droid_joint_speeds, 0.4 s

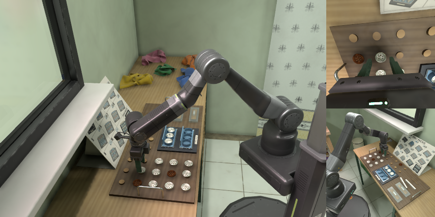R joints -79 58 63 0 59 24, 247 598 55, 0 0 -100, 82 -57 0, 52. Torso joints 434. Base. Camera -664 884 938, 77 -35 -53, -44 -90 -5

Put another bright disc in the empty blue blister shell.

[0.00, 0.04, 0.00, 0.00, -0.04, 0.00, 0.53, 0.000, 0.000, 0.000, 0.000]
